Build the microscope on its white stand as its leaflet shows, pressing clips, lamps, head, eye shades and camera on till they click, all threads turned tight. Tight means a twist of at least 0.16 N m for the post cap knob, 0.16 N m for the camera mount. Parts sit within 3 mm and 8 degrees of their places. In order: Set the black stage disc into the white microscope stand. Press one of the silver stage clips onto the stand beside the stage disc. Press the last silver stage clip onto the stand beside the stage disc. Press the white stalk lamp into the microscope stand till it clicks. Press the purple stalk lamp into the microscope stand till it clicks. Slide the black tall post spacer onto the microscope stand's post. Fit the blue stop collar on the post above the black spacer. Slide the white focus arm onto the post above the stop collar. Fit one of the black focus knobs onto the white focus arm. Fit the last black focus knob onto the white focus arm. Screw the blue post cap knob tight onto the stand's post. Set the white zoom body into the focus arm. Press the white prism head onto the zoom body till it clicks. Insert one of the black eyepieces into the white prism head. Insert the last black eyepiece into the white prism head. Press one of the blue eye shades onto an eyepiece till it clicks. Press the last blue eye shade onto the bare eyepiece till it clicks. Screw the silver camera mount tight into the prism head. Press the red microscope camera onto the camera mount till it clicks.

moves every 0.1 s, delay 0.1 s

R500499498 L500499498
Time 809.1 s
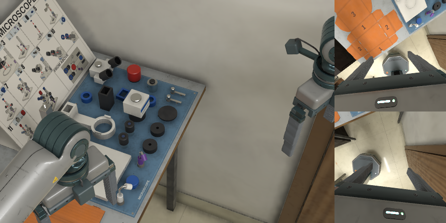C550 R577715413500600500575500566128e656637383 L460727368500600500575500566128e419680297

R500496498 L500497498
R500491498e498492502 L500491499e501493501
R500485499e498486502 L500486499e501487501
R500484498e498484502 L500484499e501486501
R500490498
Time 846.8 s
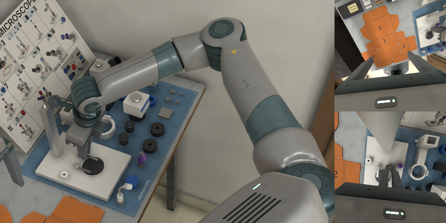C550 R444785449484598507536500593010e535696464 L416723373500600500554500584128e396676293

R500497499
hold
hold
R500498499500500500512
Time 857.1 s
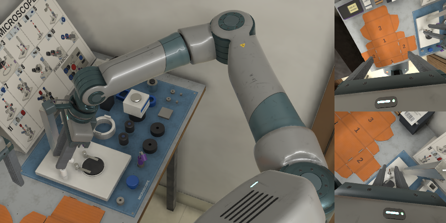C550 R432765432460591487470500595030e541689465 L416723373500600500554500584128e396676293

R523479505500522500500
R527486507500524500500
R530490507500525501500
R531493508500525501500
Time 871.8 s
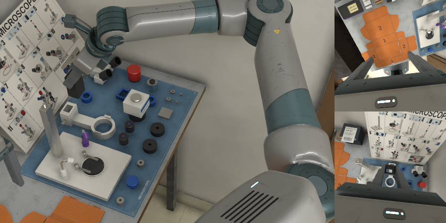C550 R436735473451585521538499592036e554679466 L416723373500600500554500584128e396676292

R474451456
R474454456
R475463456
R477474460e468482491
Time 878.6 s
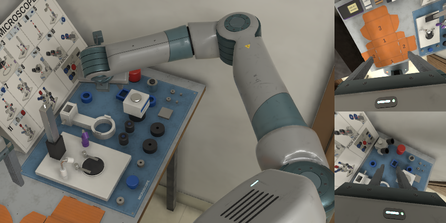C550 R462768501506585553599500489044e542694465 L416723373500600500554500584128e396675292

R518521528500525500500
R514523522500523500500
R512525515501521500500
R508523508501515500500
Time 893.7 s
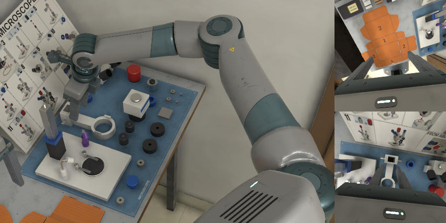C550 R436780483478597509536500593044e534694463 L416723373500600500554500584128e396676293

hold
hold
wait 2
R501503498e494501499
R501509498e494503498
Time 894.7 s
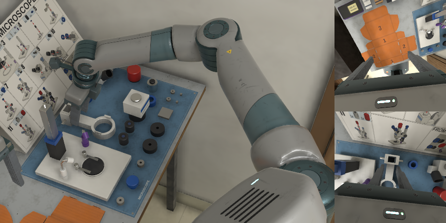C550 R436788483478597508536500593044e532697463 L416723373500600500554500584128e396675293

R500510499
hold
hold
R501499498500500500460
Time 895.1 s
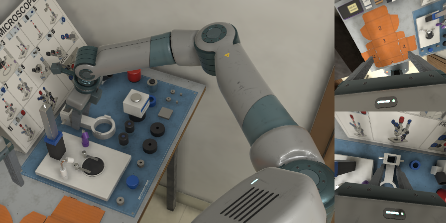C550 R436791483477597509536500593044e532699462 L416723373500600500554500584128e396675293

R501499498500500500460
R501499498500500500464
R501498499
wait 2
R500493499
R500485499
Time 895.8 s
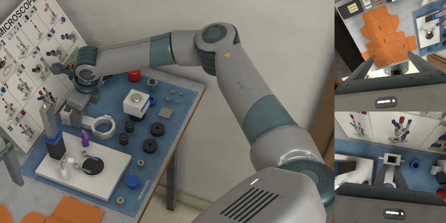C550 R436791483477597508536500593030e532699463 L416723373500600500554500584128e396675293

R499469497
R499454494
R498440490
R498434485e502469500
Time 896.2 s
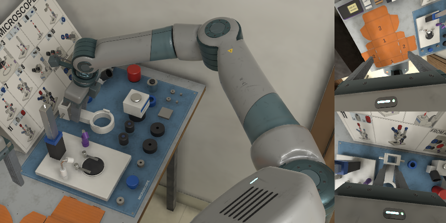C550 R436779482477597509536500593030e534694463 L416723373500600500554500584128e396675292

R497432480e500468500
R497432476500501500500e500468499
R498434471e499470498
R500436468e499469497
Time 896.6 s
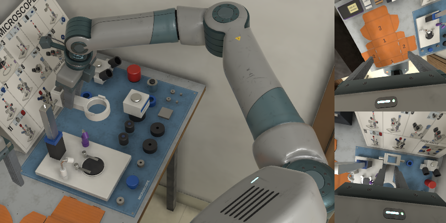C550 R435757475477597509537500593030e535683464 L416723373500600500554500584128e396675292

R501438464
R502439462
R501442457
R499446454
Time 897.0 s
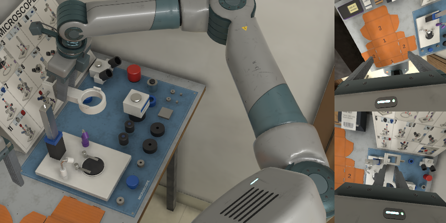C550 R435738463477597509537500593030e536673463 L416723373500600500554500584128e396675292

R495459452e486478492
R492474454500501500500e482484492
R492492467e484492494
R495504480e489500497
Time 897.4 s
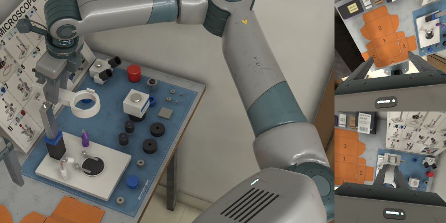C550 R433728449477597510538500593030e532667460 L415723373500600500554500584128e396675293

R498507492e494503499
hold
hold
hold
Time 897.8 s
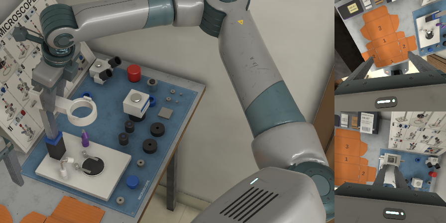C550 R433730447477597509538500593030e531667460 L416723373500600500554500584128e396675293

R501498498
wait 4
R501503499
R501508499
R501513499
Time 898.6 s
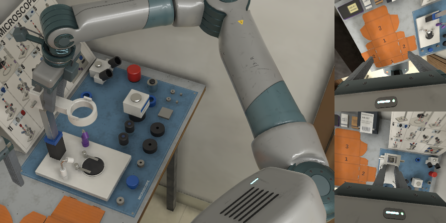C550 R433731447477597509538500593030e531668460 L416723373500600500554500584128e396675293

R501515499
R501513499
R500510499
hold
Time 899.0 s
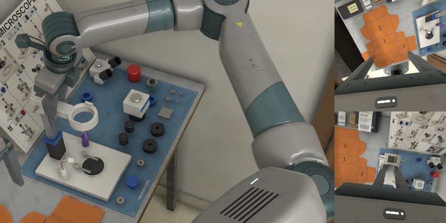C550 R433736448477597509538500592030e531671461 L415723373500600500554500584128e396675293

R501502498
hold
hold
hold
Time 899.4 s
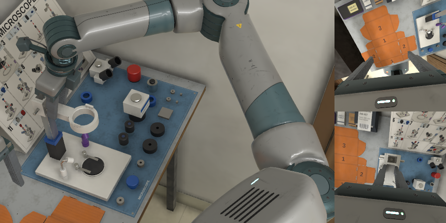C550 R433737448477597509538500593030e531671461 L416723373500600500554500584128e396675293

hold
R501503498
R501510498
R501524498
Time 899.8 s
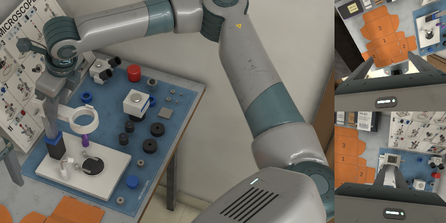C550 R433739447477597509538500592030e531672461 L416723373500600500554500584128e396675293

R500536499e495517501
R501546499e493522501
R501549499e494523501
R501545499e495523501
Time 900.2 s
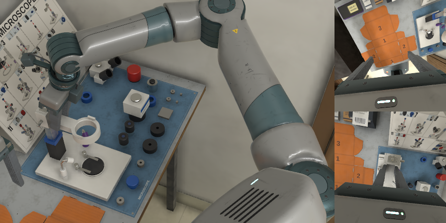C550 R433753448477597509538500593030e531678462 L416723373500600500554500584128e396675293

R501536499e494519500
R501526499e496515500
R501517499e494511499
R501509499e495507499
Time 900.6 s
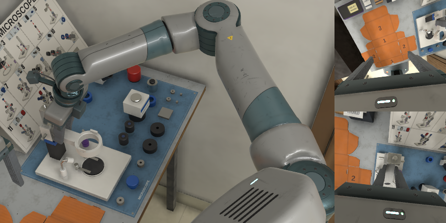C550 R433764448477597509538500593030e530684462 L416723373500600500554500584128e396675293

Re496503499
hold
hold
R501500499500500499515
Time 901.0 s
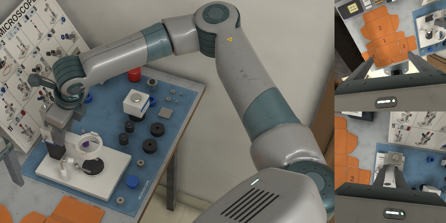C550 R433765448477597509538500593030e530684462 L416723373500600500554500584128e396675293

hold
hold
hold
R501498498
R502492498500500501500
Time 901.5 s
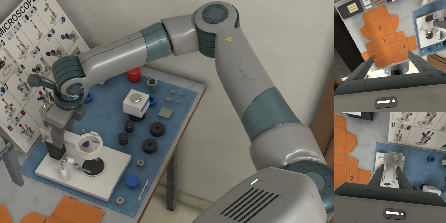C550 R433765448478597509538500593045e530684462 L416723373500600500554500584128e396675293

R504485497
R510474499501503502500
R518466502502506502500
R533468511503512503500
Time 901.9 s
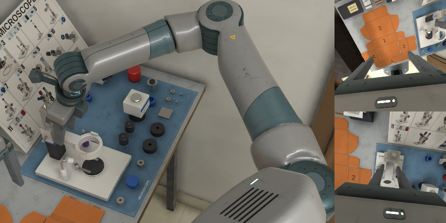C550 R435759448476597511540500592045e533681463 L415723373500600500554500584128e396675293

R548476521504516504512e545489508
R558488529505520505500
R563499532505521505500
R563509532505521505500
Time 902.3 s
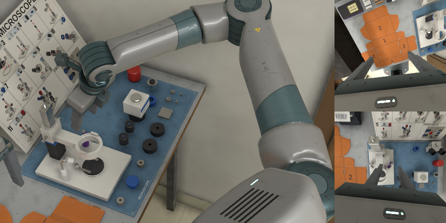C550 R452753456474594521558498581057e551679466 L416723373500600500554500584128e396675293

R562517531505521505500
R561524529506521505500
R560529527506522504500e549517498
R558534524506522505500e544518496
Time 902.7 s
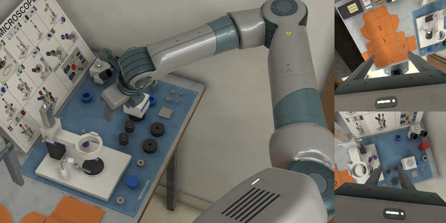C550 R472760467475591532576498565057e571685466 L416723373500600500554500584128e396675292

R555538522505521505500e539518495
R549541519505520505500
R542541516505518504500
R529535511504513503500
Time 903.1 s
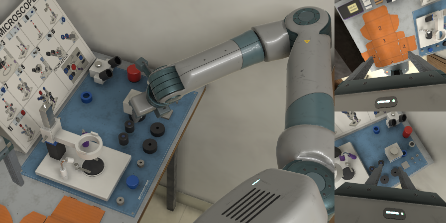C550 R489774474479588543589499545057e583691465 L416723373500600500554500584128e396675292

R517526506502508502500
R508515502501504501500
hold
hold
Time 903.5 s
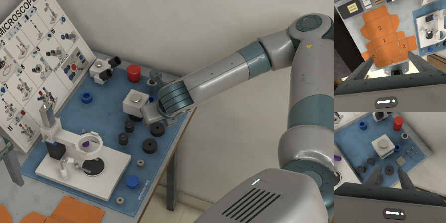C550 R493781476481587546592500538057e585694464 L415723373500600500554500584128e396675292

hold
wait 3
R500502498
R500508498
R500516498
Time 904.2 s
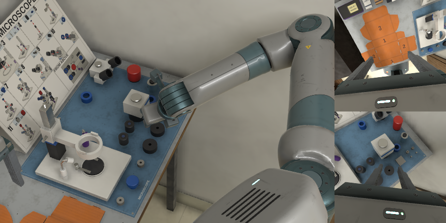C550 R494782476481587546592500538057e584694464 L416723373500600500554500584128e396675293

R500521498
R500521498
R501516499
R501509499
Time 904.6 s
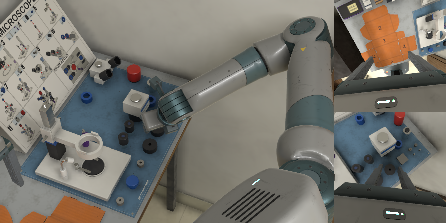C550 R493789476481587546592500538057e582697465 L416723373500600500554500584128e396675293

hold
hold
R500499499500500500460
R500499499500500500460
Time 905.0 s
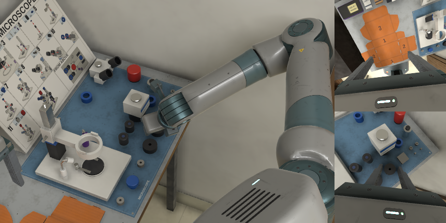C550 R494790476481587546592500538040e582697465 L416723373500600500554500584128e396675293

R500499499500500500460
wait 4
R500493499
R500486499499500500500
R500476497495501501500
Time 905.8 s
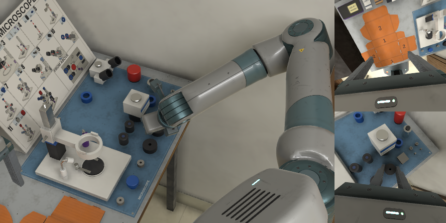C550 R493789476481587546592500538040e583697465 L415723373500600500554500584128e396675293

R499470494491501502500e512486498
R496466492485502504500e515485497
R491466491481502506500e514483498
R485468491478503506500e509487498
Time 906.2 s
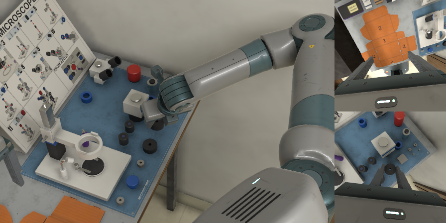C550 R492779474479592534593509536040e588692464 L416723373500600500554500584128e396675292

R479469492477503507500
R474472493477503507500
R470476494477503507500
R466479495477503507500
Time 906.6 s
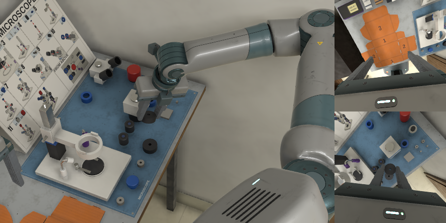C550 R485770472472596509593524528040e587689464 L416723373500600500554500584128e396675292

R465483496477503507500
R464486497477503507500
R463488498477503507500
R462490498477503507500
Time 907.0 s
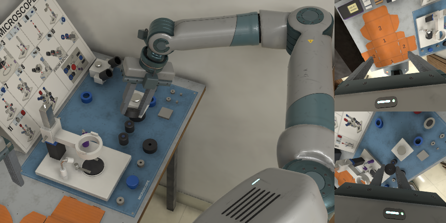C550 R473765471466593485591537517040e579690465 L416723373500600500554500584128e396675292

R462491498477503507500
R462492498477503507500e461511504
R462493499478503507500e459513503
R461493499478503507500e457516501
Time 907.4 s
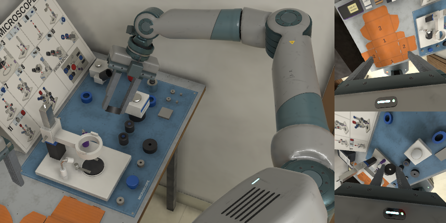C550 R460763471459583462589546503040e568693467 L416723373500600500554500584128e396675292

R461494499478503507500e452521500
R461495498477503507500e451524497
R462496497477503507500
R462496496477503507500
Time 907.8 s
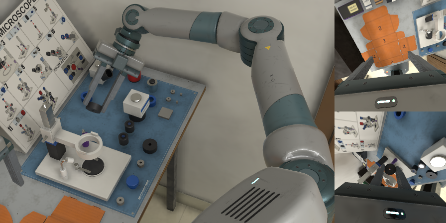C550 R447762471452567444585551488040e553700466 L416723373500600500554500584128e396675292

R462496495478503506500e446537486
R464496491479503506500e447538484
R468498487481503505500e453537483
R476499484487502504500e468527487
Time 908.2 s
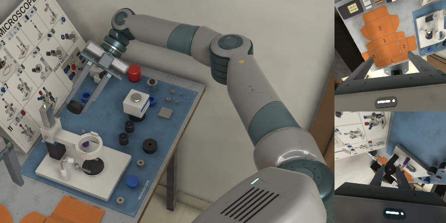C550 R435761469446548431581551472040e537711462 L415723373500600500554500584128e396675292

R484499484e485517491
R492498488e492508496
Re495504497
hold
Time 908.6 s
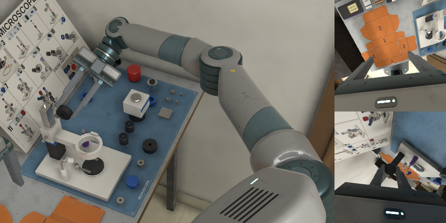C550 R431761466444543429580551468040e534715461 L416723373500600500554500584128e396675292

hold
hold
hold
hold
R499498495
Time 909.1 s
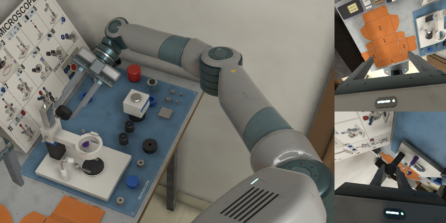C550 R431761465444543429580551468040e534715460 L416723373500600500554500584128e396675292

R497499492
R496499489e499507497
R496499488e499509497
R497498489
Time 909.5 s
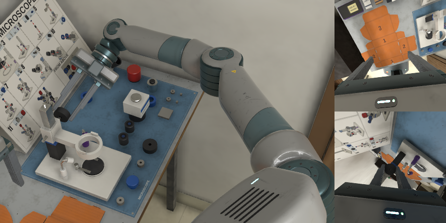C550 R430761463444543429580551469040e535716460 L416723373500600500554500584128e396675292

R498498491
R498499493
R499499495
hold
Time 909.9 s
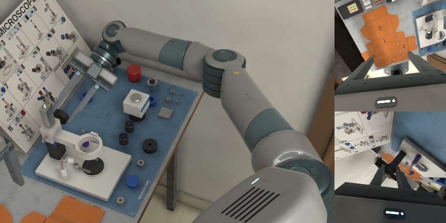C550 R429761462444543429580551468040e536717460 L416723373500600500554500584128e396675293

hold
R497500492
R495501488
R492502482500500500500
R490503479
R489504477
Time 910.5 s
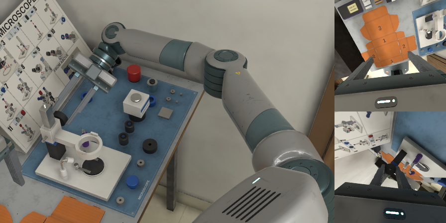C550 R428761459444543429579551468040e537718461 L416723373500600500554500584128e396675293

R490505478
R491505481
hold
hold
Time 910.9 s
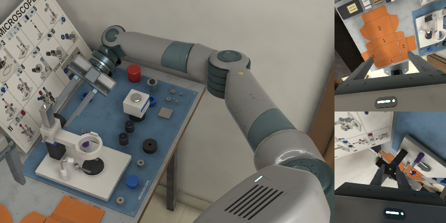C550 R428761458443542430579552467040e538718461 L416723374500600500554500584128e395675293

hold
R497502491500499500500
R501500498500500500516
R501499499
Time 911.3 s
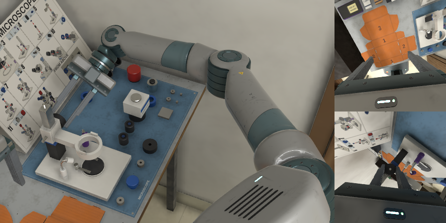C550 R428761458443542430579552467040e538718461 L416723373500600500554500584128e395676292

R500498498
hold
R504497503
R507496505
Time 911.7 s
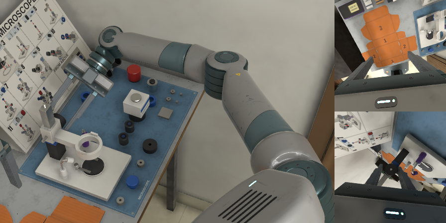C550 R427761458443543430579552467056e538718461 L415723372500600500554500584128e395675292

R509493508
R513490512503499502500
R516489515507497504500
R520491514513494506500e509488505
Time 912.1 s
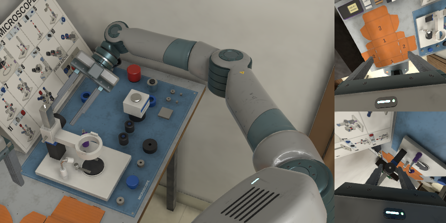C550 R431759462443543430578554469056e540717462 L415723373500600500554500584128e396675292

R523494512517492508500e514487506
R524498507520491510500
R525500505520491510500
R525503501520491510500
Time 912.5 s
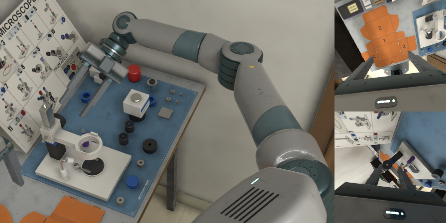C550 R439758466444551435574566488056e548713464 L416723373500600500554500584128e396675292

R525504500520491510500
R525505498520490510500
R525505498521490510500
R525505497521490510500
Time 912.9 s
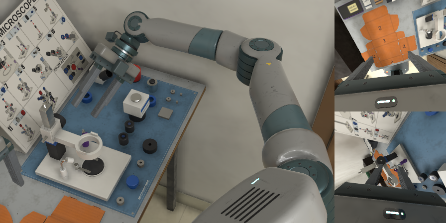C550 R447760466444559442566574512056e560712465 L416723373500600500554500584128e396675292

R525505497521491511500
R524506496520491510500
R524506496520490510500
R523506496520490510500
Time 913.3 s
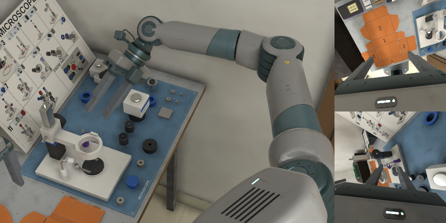C550 R455762465442565451554576537056e572710465 L416723373500600500554500584128e396675292

R523507496520490510500
R523507495520491510500
R523507495520491510500
R523506495520491511500
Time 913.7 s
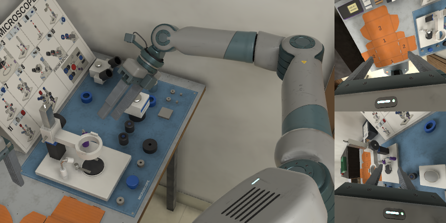C550 R462765464439568460540570559056e583708463 L416723373500600500554500584128e396675292

R522506495520490511500
R522507495520490510500
R522507494520490510500
R522507494521491510500
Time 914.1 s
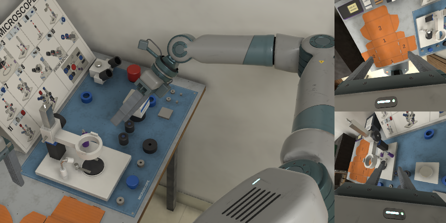C550 R469767463435569469524558577056e594705461 L416723373500600500554500584128e396675292

R522507494521491510500
R521507494520491510500
R521508494520490510500
R520509494520490510500
